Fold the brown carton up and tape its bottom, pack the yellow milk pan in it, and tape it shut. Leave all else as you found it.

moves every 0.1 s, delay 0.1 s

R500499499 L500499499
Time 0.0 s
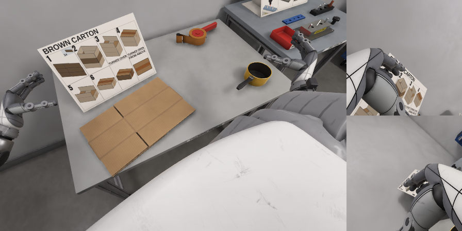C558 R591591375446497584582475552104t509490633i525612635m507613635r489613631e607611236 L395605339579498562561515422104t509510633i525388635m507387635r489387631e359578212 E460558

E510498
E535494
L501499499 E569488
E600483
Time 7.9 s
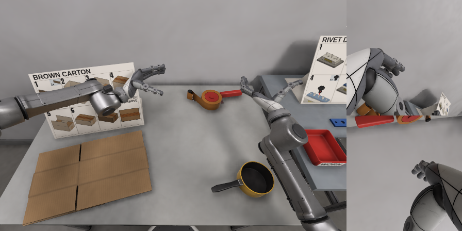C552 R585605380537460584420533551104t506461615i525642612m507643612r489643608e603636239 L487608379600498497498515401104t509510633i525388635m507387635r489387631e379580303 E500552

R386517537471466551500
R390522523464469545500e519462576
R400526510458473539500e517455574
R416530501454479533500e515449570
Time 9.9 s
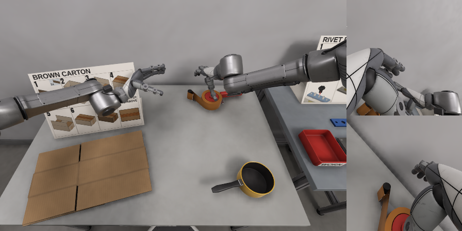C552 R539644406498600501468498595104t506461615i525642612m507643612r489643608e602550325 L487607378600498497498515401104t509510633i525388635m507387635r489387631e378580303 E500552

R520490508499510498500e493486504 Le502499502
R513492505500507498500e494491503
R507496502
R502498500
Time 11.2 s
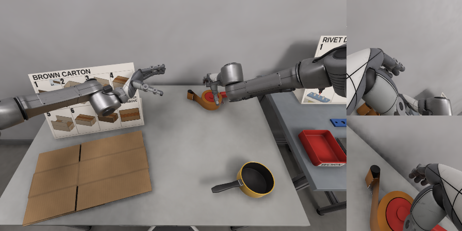C552 R546655407500600500482500598104t506468621i525633621m507633622r489634617e600555325 L487608378600498497498515401104t509510633i525388635m507387635r489387631e378580303 E500552

R501523498t500498499i500499501m500499501r500500501
R500522499t500499500i500497503m500496503r500498502
R500518499t500500499i500498503r500496503
R500510499t500503501i500496503m500496503
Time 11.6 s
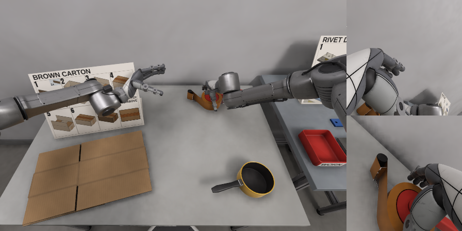C552 R546665407500600500481500598104t507472625i525629625m507629625r489630621e598565325 L487607378600498497498515401104t509510633i525388635m507387635r489387631e378580303 E500552

hold
Rt499503501i500496501m500498500r500498502
Rt499504502i500494503m500496502r500495504
Rt500498499i500500501m500499500r500498502
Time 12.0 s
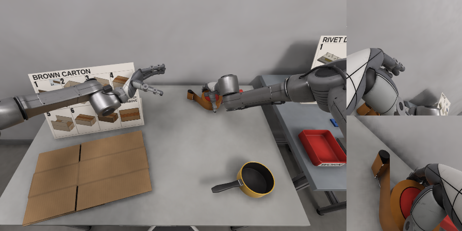C552 R546668407500600500481500598104t507476627i525623628m507624628r489625625e598567324 L487607378600498497498515401104t509510633i525388635m507387635r489387631e378580303 E500552

Rt500503500i500499502m500497503r500498501
Rt501506501i500496503m500495504r500496502
Rt501510504i500491505m500491506r500492504
Rt501510506i500489505m500489504r500490504
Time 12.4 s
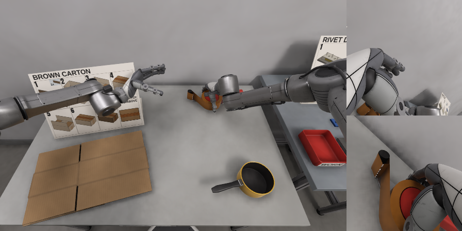C552 R546668407500600500481500598104t508481628i525620631m507619632r489620628e598567324 L487607378600498497498515401104t509510633i525388635m507387635r489387631e378580303 E500552

Rt501510505i500489503m500489502r500489503
Rt500502501i500499500m500489501r500490501
Rt498500499i499496501m500499500r500497501
Rt498518505i499488503m500494501r500495501
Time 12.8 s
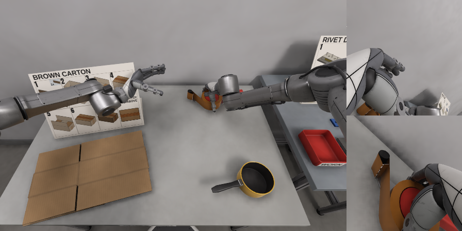C552 R546668407500600500481500598104t508482630i525613634m506611635r489610631e598567325 L487607378600498497498515401104t509510633i525388635m507387635r489387631e378580303 E500552

Rt499537506i499476504m500490501r500498501
Rt499540506i499478504m500488501r500493501
Rt500544502i498470501m500477499r500491501
Rt501546500m500476499
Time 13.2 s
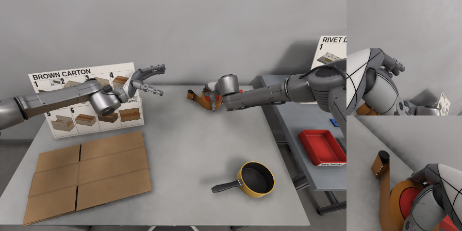C552 R546668407500600500481500598104t509489632i526608635m506610635r489610631e598567325 L487607378600498497498515401104t509510633i525388635m507387635r489387631e378580303 E500552

Rt500545500
R501499498t499541499m500475499r501488502 L501499498
Rt499537499i498470502m500473499
Rt498536499
Rt498537499i498468502
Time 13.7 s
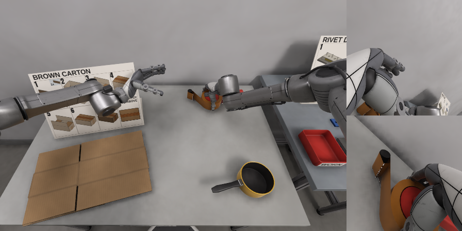C552 R546668407500600500482500598099t510495633i526608634m507612634r489613630e598567324 L487607378600498497498515401104t509510633i525388635m507387635r489387631e378580303 E500552

Rt498537499
Rt498537498i497468502
R500489498t497537498
R500477498t497537498
R500460500t497536498e503466505
R501448499t496532499i498471502e503456506
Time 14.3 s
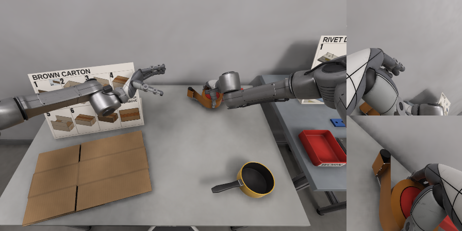C552 R546662406500600500482500598097t510496633i526608634m507612635r489612631e599564324 L487608378600498497498515401104t509510633i525388635m507387635r489387631e378580302 E500552

R503448494500495500500t495528500i498473503m500474500r501488502e508454501 L500498498
R506457487499489500500t495526500i498474503m500475500
R511472480499482499500t495526500
R514484475500477499500t495531500i497471503m500473500
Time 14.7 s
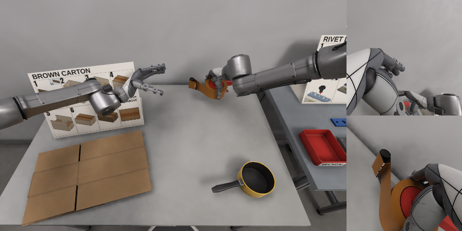C552 R548643404500600500471500596099t510495633i526608634m507612635r489612631e605546323 L487607378600498497498515401104t509510633i525388635m507387635r489387631e378580302 E500552

R515493471500474500500t495533499i497469502r501487502
R515496471500472500500t495535498i497468502m500472499
R514498473499472500500t495536498r501486502
R513498474499473500500t495535498
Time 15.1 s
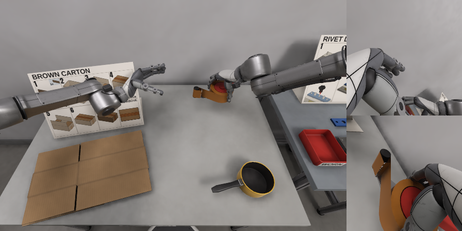C552 R554641393500600501438499578098t510496633i526608634m507613635r489613631e613538318 L487607378600498497498515401104t509510633i525388635m507387635r489387631e378580302 E500552

R513498476499473500500t494534498
R513498477500472500500t494530499i497471502
R512498478500472500500t493527500i497473503m500474500r501487502e493493504
R511498478499473500500t493526500i497474503e497502503
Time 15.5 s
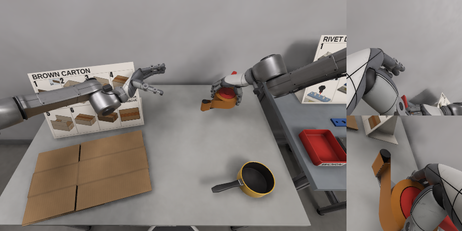C552 R558641384500600501415499552097t510496633i526608634m507612635r489612631e612530318 L487607378600498497498515401104t509510633i525388635m507387635r489387631e378580302 E500552

R511498480499473499500t493526500e499506502
R510499481500472499500t493531499i497470502m500473499e500511502
R509498483500472500500t493535498i497468502m499472499e501515502
R509499483499473500500t493535498r501486502e499517504
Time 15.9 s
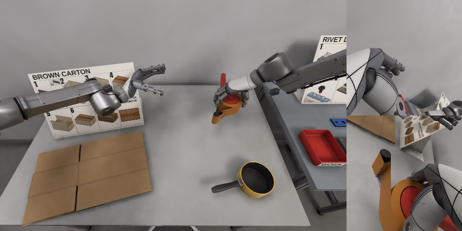C552 R563641375500600501400500510099t510495633i526608634m507612635r489612631e613531317 L487607378600498497498515401104t509510633i525388635m507387635r489387631e378580302 E500552

R508498485499473500500t493534498e498517504
R507498486499472500500t492533498i497469502m500472499e497519504
R506498487500472500500t492531498e496520505
R505499488500473500500t491528499i497472502e494520506
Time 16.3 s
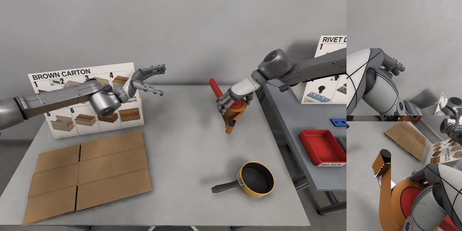C552 R566641370500600500405500470097t510496633i526607634m507612635r489612631e614537317 L487607378600498497498515401104t509510633i525388635m507387635r489387631e378580303 E500552

R505499489500473499500t491526499i497473502m500474499r502487502e491518507 Le502499502
R505499490499473499500t490525499i497474502e486513510
R503497492500473500500t490525499m500474500
R502498493500472500500t490526499
